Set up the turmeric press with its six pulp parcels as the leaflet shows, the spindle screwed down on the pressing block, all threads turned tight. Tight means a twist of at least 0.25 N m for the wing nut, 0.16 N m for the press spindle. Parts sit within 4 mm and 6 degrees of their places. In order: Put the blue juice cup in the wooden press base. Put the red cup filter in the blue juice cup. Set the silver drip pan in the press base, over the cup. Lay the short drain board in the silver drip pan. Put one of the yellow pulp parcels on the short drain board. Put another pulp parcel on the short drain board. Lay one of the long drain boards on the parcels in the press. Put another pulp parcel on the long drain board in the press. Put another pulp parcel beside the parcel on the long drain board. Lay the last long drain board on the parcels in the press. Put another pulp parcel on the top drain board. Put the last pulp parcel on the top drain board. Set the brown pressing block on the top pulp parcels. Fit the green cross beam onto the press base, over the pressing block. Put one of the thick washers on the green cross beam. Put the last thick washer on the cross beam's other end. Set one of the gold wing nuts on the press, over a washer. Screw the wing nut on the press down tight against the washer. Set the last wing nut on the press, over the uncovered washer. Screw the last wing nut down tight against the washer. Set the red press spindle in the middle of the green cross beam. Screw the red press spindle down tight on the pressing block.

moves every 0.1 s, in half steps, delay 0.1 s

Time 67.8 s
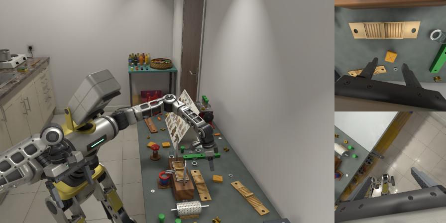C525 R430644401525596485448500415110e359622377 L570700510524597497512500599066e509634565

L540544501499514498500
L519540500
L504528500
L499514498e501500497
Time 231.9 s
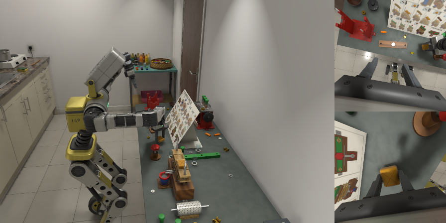C525 R494713600500600500421500439044e481639531 L448643665529596504516500401067e401630714

R501394496500510500500e489444492
R505398483500512500500e487448482
R511404467500514500500
R517416446500512500500
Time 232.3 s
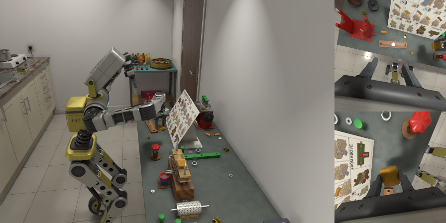C525 R494687597500600500415500447044e477625526 L448643665529596504516500401067e401630714

R524432427500512502500
R528452413500512502500
R532466406498512500500
R532472402498510500500
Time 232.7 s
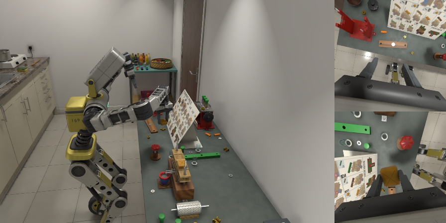C525 R499674583500600501411500455044e474622515 L448643665529596504516500401067e401630714

R532474402500510500500e472496435
R532474402500510500500
R532474402498510500500
R532474402498510500500
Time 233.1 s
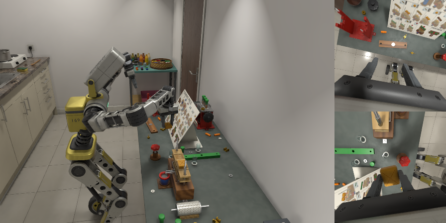C525 R507667558500600500407500463044e467622497 L448643665529596504516500401067e401630714

R532474402500512500500
R532474402500512500500
R532476402498510500500
R532480404498510500500e480500476
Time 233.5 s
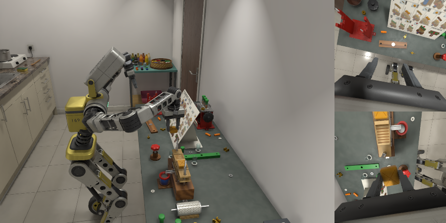C525 R514662536500600500404500471044e461623488 L448643665529596504516500401067e401630714

R532492406500512500500e481502479
R525524419500514500500
R520556440498514500500
R511572467498510500500
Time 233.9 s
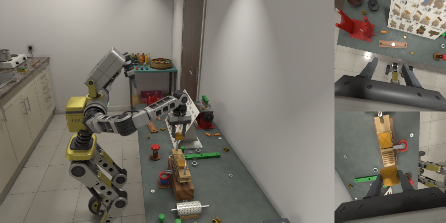C525 R520662519500600501402500479044e459625485 L448643665529596504516500401067e401630714

R504574490500508500500
R500556500
R500534502
R500516502
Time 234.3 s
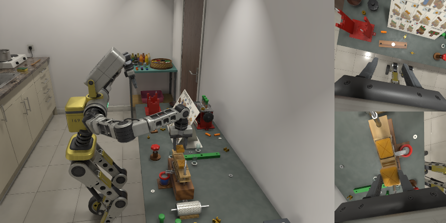C525 R521677514500600500401500485044e458631482 L448643665529596504516500401067e401630714

hold
hold
hold
hold
R498512498
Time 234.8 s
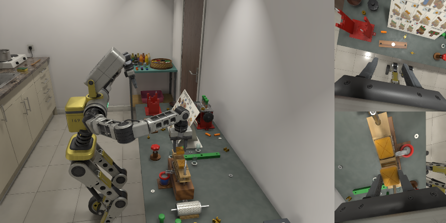C525 R521679515500600500401500485044e458632481 L448643665529596504516500401067e401630714

R499524496
R501524496500502500500
R500520500
R500518502
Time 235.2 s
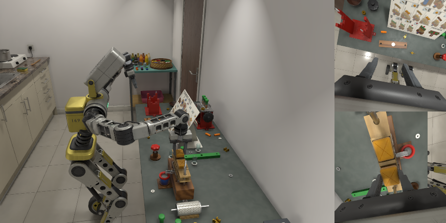C525 R521683514500600500401500486044e458633481 L448643664529596504516500401067e401630714

R500518500
R500516500
R500512500
R500506500
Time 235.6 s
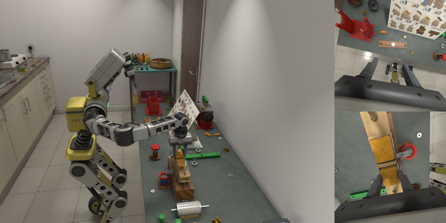C525 R521687514500600500401500486044e458635480 L448643665529596504516500401067e401630714

hold
hold
R500502500500500500514
hold
hold
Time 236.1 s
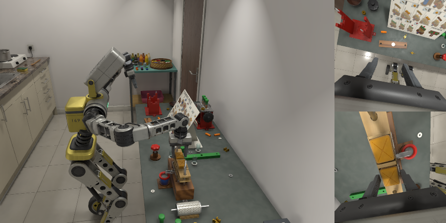C525 R521688514500600500401500486058e458635480 L448643665529596504516500401067e401630714

hold
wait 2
R500480500 L504508501500494502506
R498460500500498500500 L508518501500486502500
R489454502498490500500e492478499 L514530500499476504500
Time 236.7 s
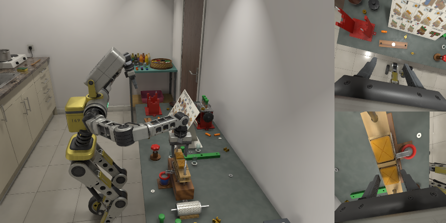C525 R521685514500600500401500486058e457635480 L449644665528596505519500402073e401630714

R479460507496482499500 L518536499499470504500
R470466509494474499500 L518540499499468506500
R462470510494466499500 L518542499497466506500
R460472512494464497500 L518542499497466504500
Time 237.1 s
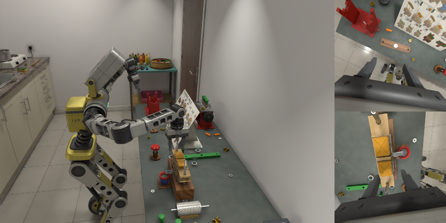C525 R516676516501600497405500470058e455631479 L453653665522597510541500409073e405631714

R460472512494466497500 L518542499497466504500
R460472512494466499500 L520542499497466506500
R462472512494464497500 L520542499495466505500
R462472512494464497500 L518542499495466503500
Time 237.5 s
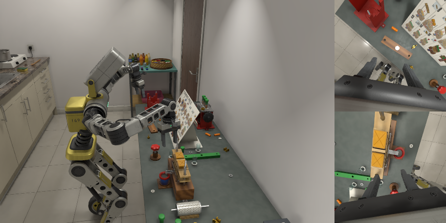C525 R506669519506600493419500442058e450630475 L458664664514598513566500425073e410633713

R460472512494466497500 L518542499495466503500
R462472512495466495500 L520542499495466503500e513502496
R462472512497466495500 L521540497495466503500e512504498
R461472514497466495500 L519540497496466501500
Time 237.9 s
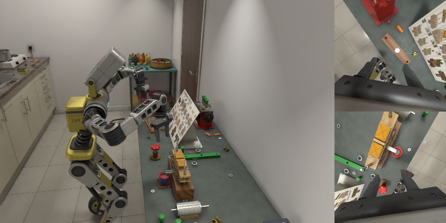C525 R497663521512599491437501422058e446629473 L462673664508599513584500446073e414634712

R461472514497464495500 L519542497495466503500
R461472514497464495500 L521542497493468503500
R461472514497466495500e483490493 L521542497494468501500
R461472514497466495500 L521542497494466501500
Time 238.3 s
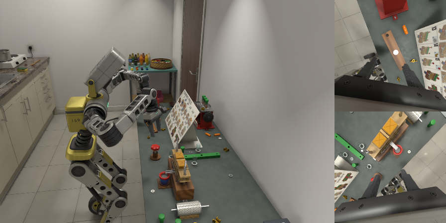C525 R489657524517598492458500409058e444629471 L466681663503599511594501466073e416637711

R461472514497466495500 L519542497494466501500
R461472514499466494500 L521542497494466499500
R461472514499464494500 L521540497494466499500
R461472514499464494500 L519540497494466499500
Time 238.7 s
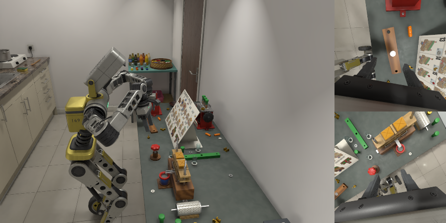C525 R481651527524597496483500401058e440627470 L470691663501600507600500492073e419640711

R461472516499466494500 L517542497494466499500
R465474515501470496500 L515544496494468499500
R472478512501474496500 L511544498494468499500e502510500
R478486509500482498500 L504540499496472499500
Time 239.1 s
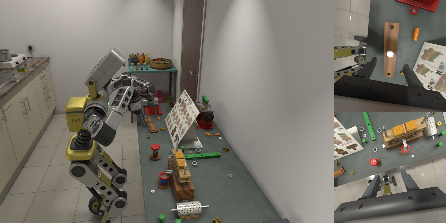C525 R472645530528596502508500400058e438627469 L474700662499600502598500518073e421644710

R487492506500490498500 L502538500496478499500
R495498503500494500500 L500534500498488500500
L500526500
L500512498
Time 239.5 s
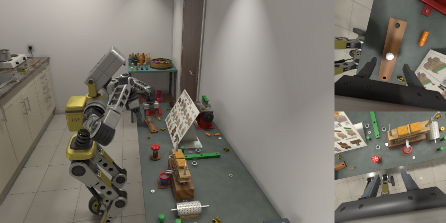C525 R470643532529596505516500401058e437626468 L474708662499600500595500531073e421646710

L500504500
L500500500
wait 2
L500518500498498500500
L498540502
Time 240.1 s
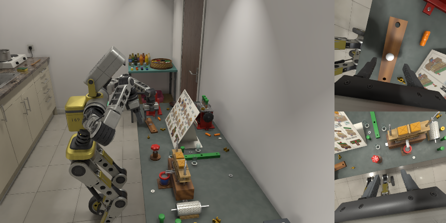C525 R470643531529596505516500401058e437626468 L474710662500600500595500531073e421647710

L497550504
L500548502
L500540500
L500528500
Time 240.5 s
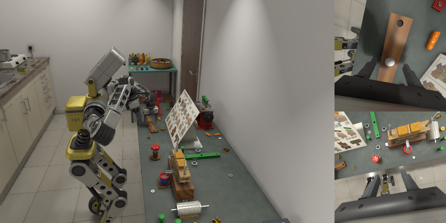C525 R470643532529596505516500401058e437626468 L474719662500600500595501532073e421651710

L500514500
hold
hold
L498500500500500500494
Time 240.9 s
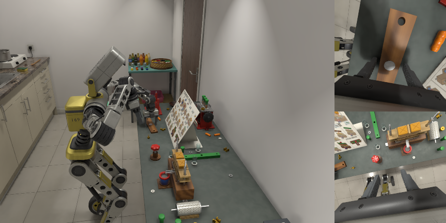C525 R470643531529596505516500401058e437626468 L474723662500600500595500532073e422652710

hold
L500500500500500500494
hold
L500500500500500500494
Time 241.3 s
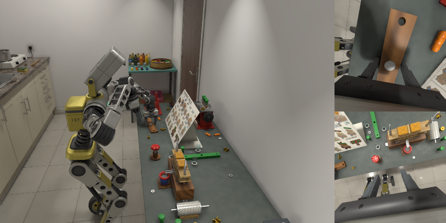C525 R470643531529596505516500401058e437626468 L474723662500600500595500532062e422652710

hold
L500500500500500500494
hold
L500500500500500500494
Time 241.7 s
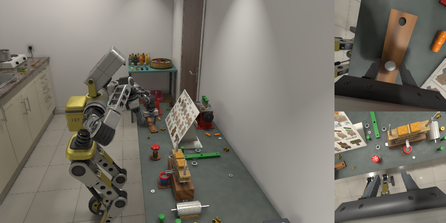C525 R470643531529596505516500401058e437626468 L474723662500600500595500532052e422652710

hold
L500500500500500500494
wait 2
L500478500
L500454500
L502426500
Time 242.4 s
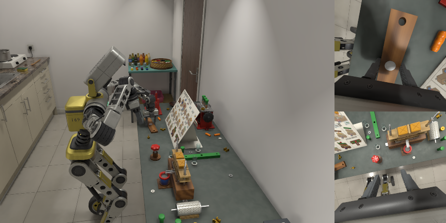C525 R470643532529596505516500401058e437626468 L474720662500600499595501532052e421650710

L500406500
L500396500e496460501
L500396500e500456498
L500394500
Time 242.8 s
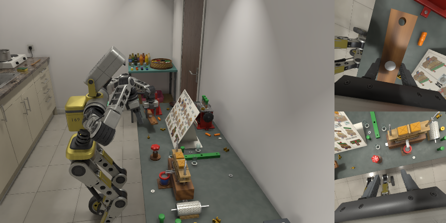C525 R470643532529596505516500401058e437625468 L474702662500600500595500532052e420645711

L500394500
R498498500 L500394500
L500398500
L500408500
